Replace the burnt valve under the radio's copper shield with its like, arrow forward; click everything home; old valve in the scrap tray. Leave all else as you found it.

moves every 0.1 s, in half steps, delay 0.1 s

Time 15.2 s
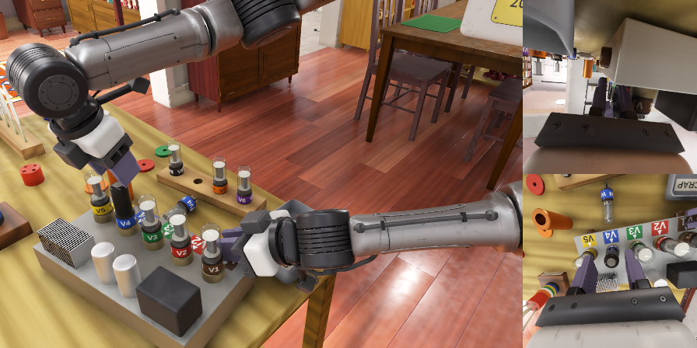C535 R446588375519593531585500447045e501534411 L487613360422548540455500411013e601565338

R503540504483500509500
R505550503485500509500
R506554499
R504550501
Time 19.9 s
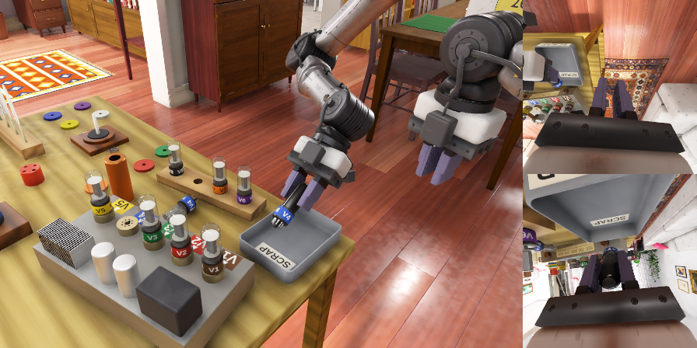C535 R518608381448566445573500431027e533577487 L565578361497600501560502420013e618545300

R502504500 L508502501
hold
hold
hold
hold
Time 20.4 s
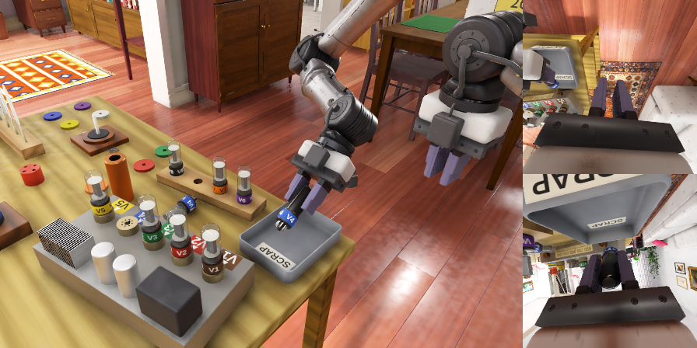C535 R519609381448565444573500431027e536579488 L566578361500600500561500421013e618543299

R498500500
R496500499
R495498497
hold
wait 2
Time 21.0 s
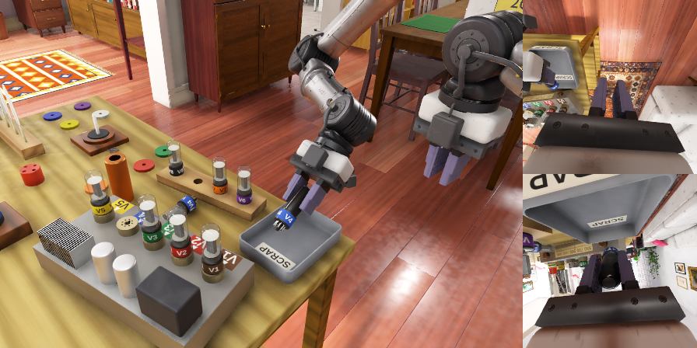C535 R518609380448565444573500431027e535578487 L566578361500600500561500421013e618543299

R500516502
R500532500
R500550500
R500558500
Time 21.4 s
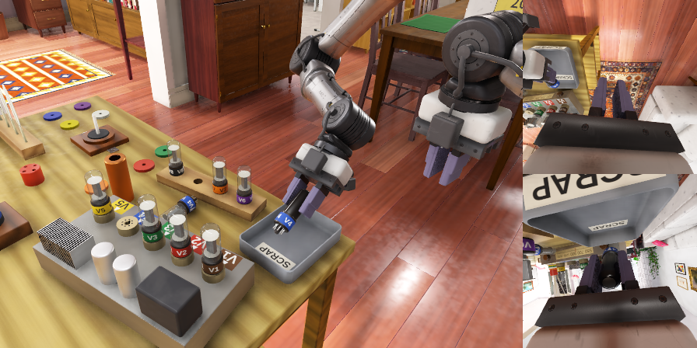C535 R518612380448565444573500431027e536579488 L566578361500600500561500421013e618543299

R500552502
R502536502500500500517
R500518500
hold
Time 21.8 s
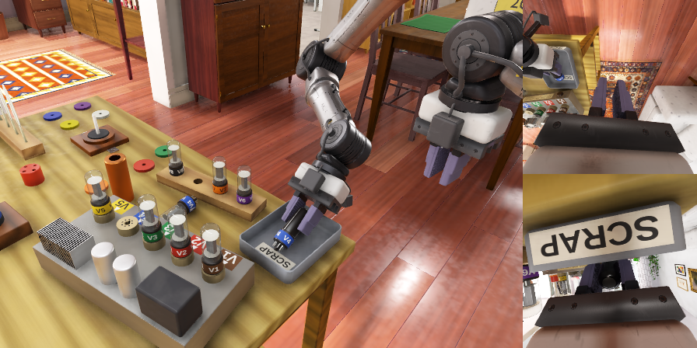C535 R518623380448565444573500431028e541582487 L566578361500600500561500421013e618543299

hold
hold
hold
hold
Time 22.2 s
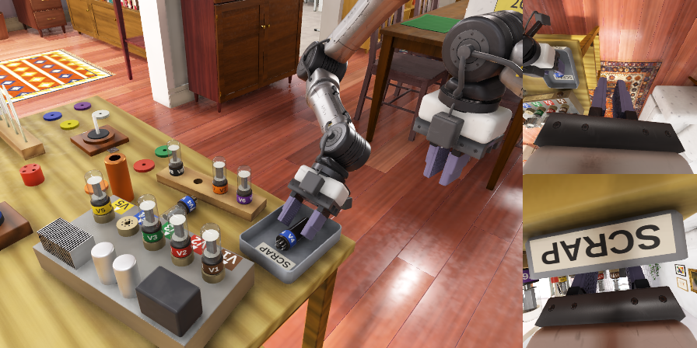C535 R518623380448565444573500431044e541582487 L566578361500600500561500421013e618543299

hold
R500484500
R498470500e484488501
R488460502506500497500
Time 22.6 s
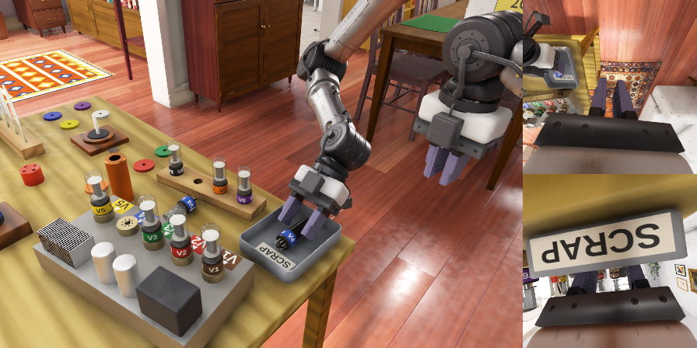C535 R518622380448565444573500431044e540582487 L566578361500600500561500421013e618543299

R474460504513500492500
R451468509521498482500
R429476514530498474500
R410480520536498471500
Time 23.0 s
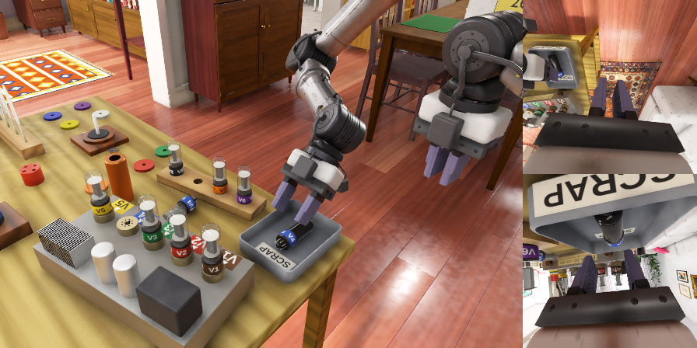C535 R513614381452572450573501432044e531576486 L567579361500600500561500421013e618543299

R402482521539496469500
R400486522541496466500
R400488522540496464500
R401490523540498464500
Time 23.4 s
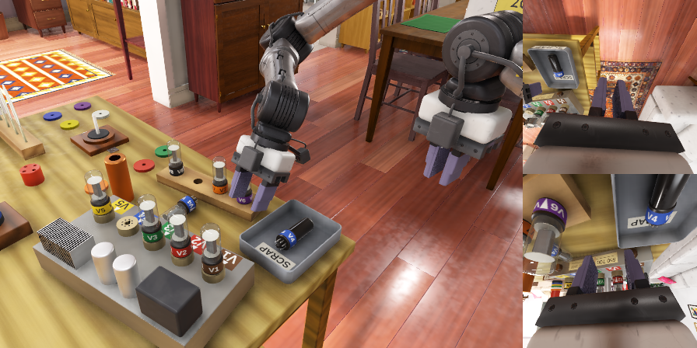C535 R494611386471591471575503434044e516565480 L566578361500600500561500421013e618543299

R403492523539498465500
R404494523539496465500
R406498520537496465500
R416502519533496470500
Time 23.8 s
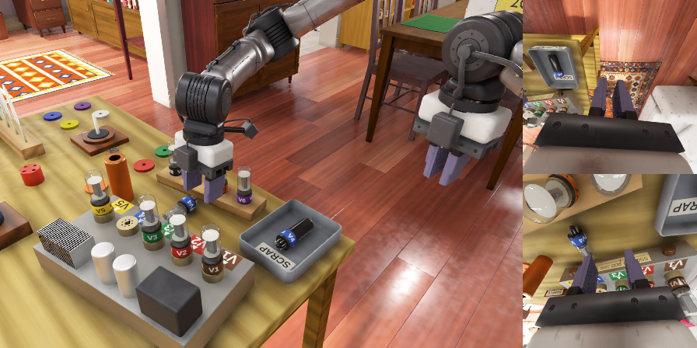C535 R473609390496600498577502437044e506559467 L566578361500600500561500421013e618543299

R434510516528496477500
R459518511520498484500
R479522506511500492500
R492524503
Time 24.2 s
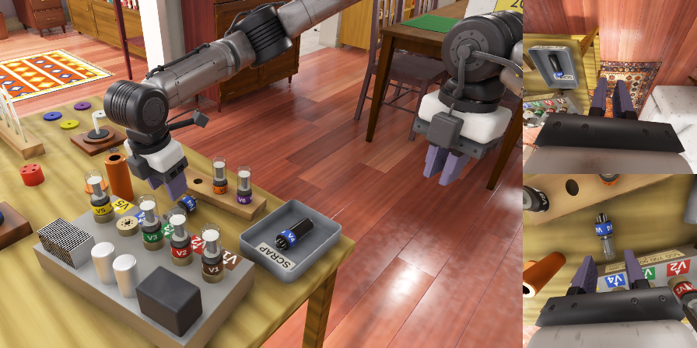C535 R459610393514598517579499439044e502555450 L566578361500600500561500421013e618543299

R498520500
R500514500
hold
hold
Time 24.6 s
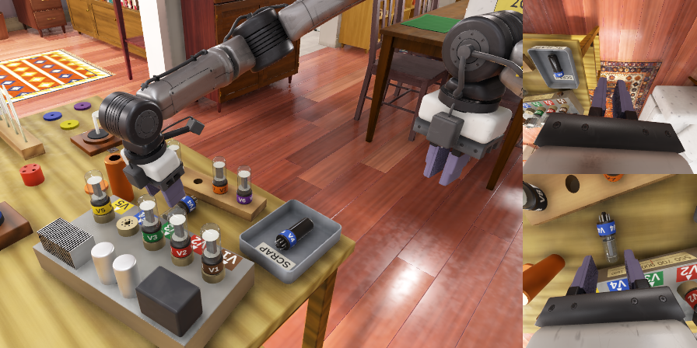C535 R458614394515597519579500438044e502556447 L566578361500600500561500421013e618543299

hold
R500510500
R500524500
R500540500
R500548500
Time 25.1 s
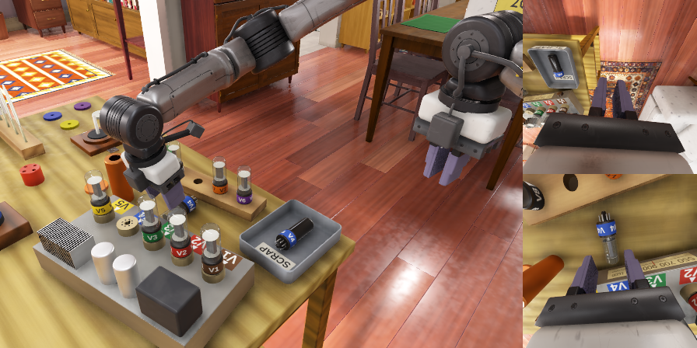C535 R458616394515597519579500438044e503556446 L566578361500600500561500421013e618543299

R500548500
R500542500
R500534500
R500526500
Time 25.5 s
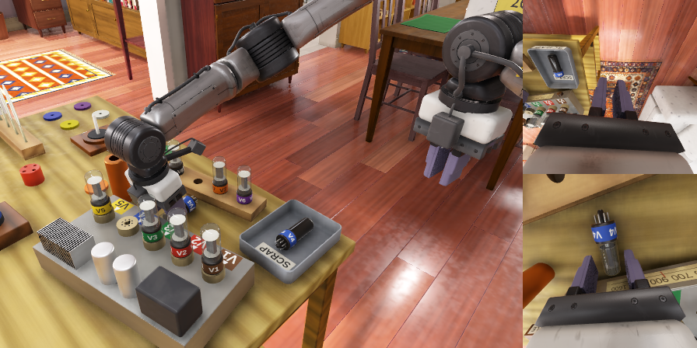C535 R458626394515597519579500438044e505559442 L566578361500600500561500421013e618543299

hold
R500504500
hold
R500500500500500500476
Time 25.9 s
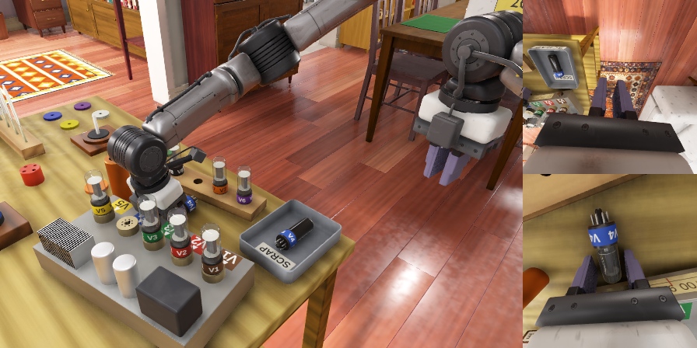C535 R458629394515597519579500438044e506560441 L566578361500600500561500421013e618543299

hold
hold
hold
hold
hold
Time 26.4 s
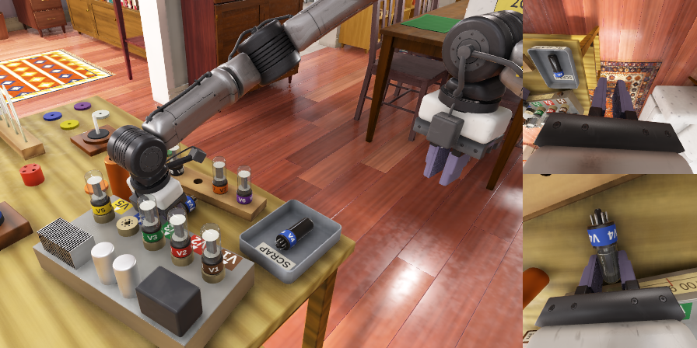C535 R458629394515597519579500438027e506560441 L566578361500600500561500421013e618543299

hold
hold
R500500500500500500490
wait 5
R500486500
R500468500498500502500
R498452502492502510500
R500446510485506521500
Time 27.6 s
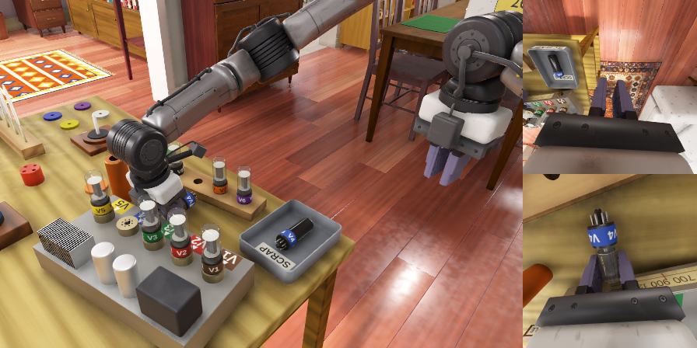C535 R458625394513597518579500438027e505559443 L566578361500600500561500421013e618543299

R501450520477508530500
R504458526470508538500e505486623
R505462530464508541500
R506464532463508541500
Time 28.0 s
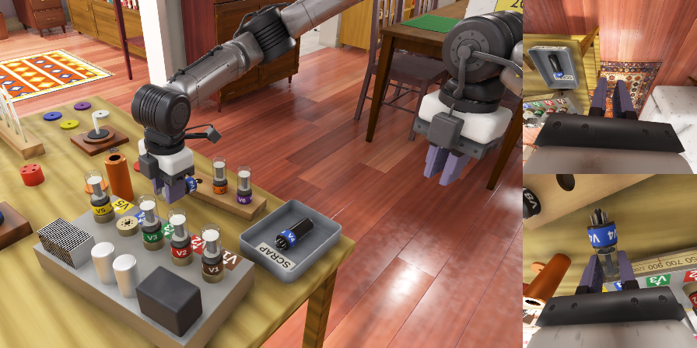C535 R458615398491600500574507434027e505558463 L566578361500600500561500421013e618543299

R506466532463510541500
R507466531463510541500
R508466533463508541500
R509466537462506539500
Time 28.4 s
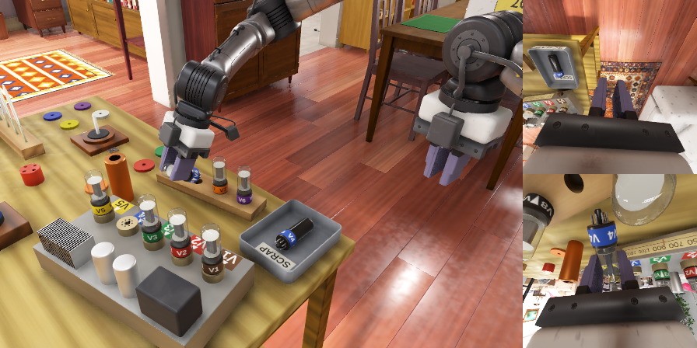C535 R459608404461589477567510426027e509552486 L566578361500600500561500421013e618543299

R510466537460506537500
R510468537460506537500
R512472536460506537500
R512476536460504537500
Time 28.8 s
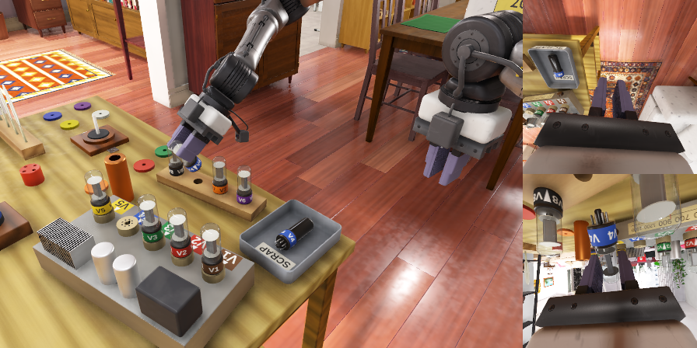C535 R462601412439566457562506421027e516546503 L566578361500600500561500421013e618543299

R510488535465504531500
R507504529474504525500
R503516518486504515500
R501520508
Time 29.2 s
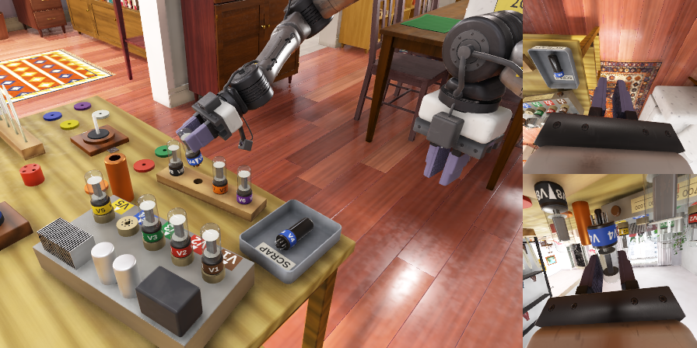C535 R464599418427541446560500420027e533555512 L567578361500600500561500421013e618543299

R496514503
hold
hold
hold
R500512500498500500500
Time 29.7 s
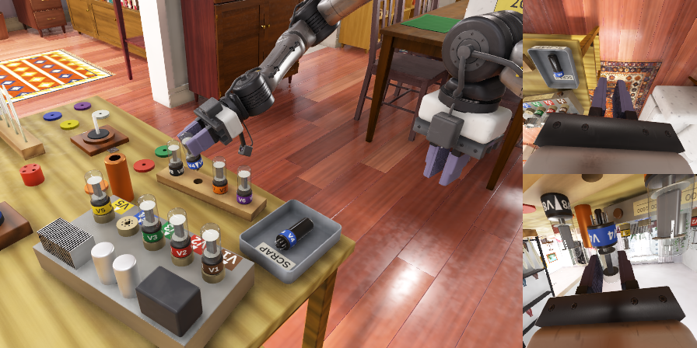C535 R464601419426540446559500419027e537560512 L566578361500600500561500421013e618543299

R500522500
R500532500500500500500
R500532500
R500528500
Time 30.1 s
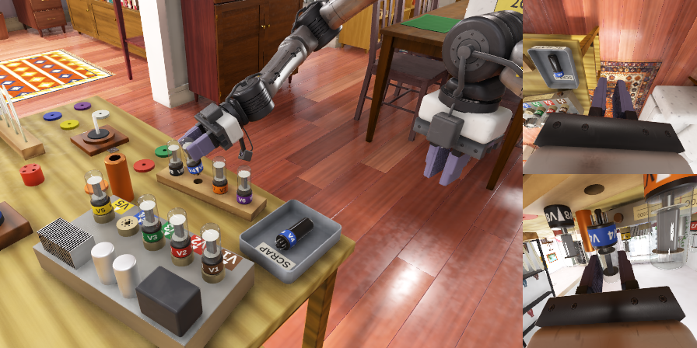C535 R464605419426540446559500419027e539563510 L567578361500600500561500421013e618543299

R500522500
R500520500
R500516500500500500517
R500510500
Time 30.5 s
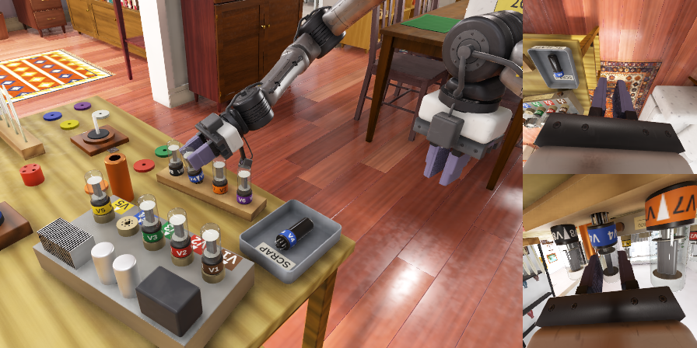C535 R464610419426540446559500419027e541567508 L566578361500600500561500421013e618543299

hold
hold
hold
hold
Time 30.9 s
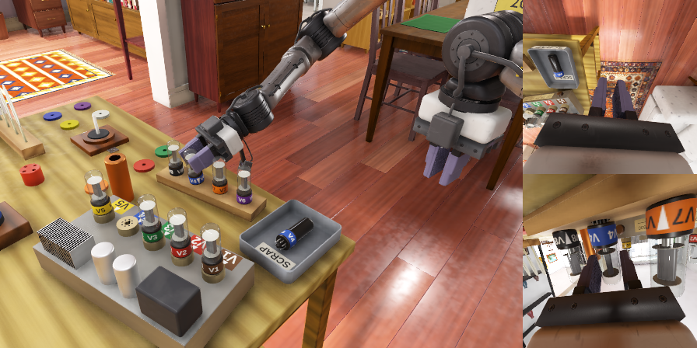C535 R464612419426540446559500419037e542568508 L566578361500600500561500421013e618543299

R500500500
hold
hold
R500484500
R500466500
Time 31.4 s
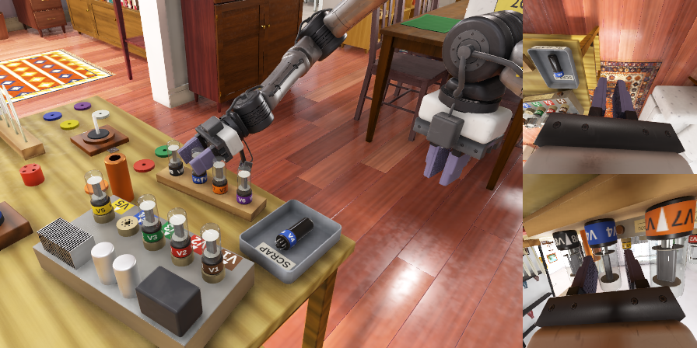C535 R464611419426540446559500419044e542567508 L567578361500600500561500421013e618543299

R498446502499502496500
R498438502498504488500e452432525
R500450500498512468500e428410519
R502472502497518448500e418402506
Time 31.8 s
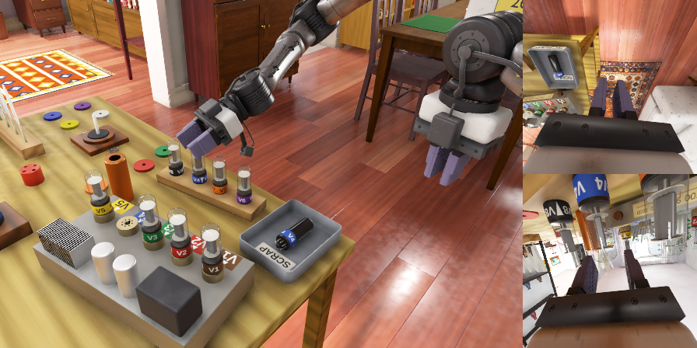C535 R464600419428547448555493417044e532554512 L567578361500600500561500421013e618543299

R504484501498526440500e422408493
R507486503500528439500e432418485
R507484503504532440500
R505484505506536440500
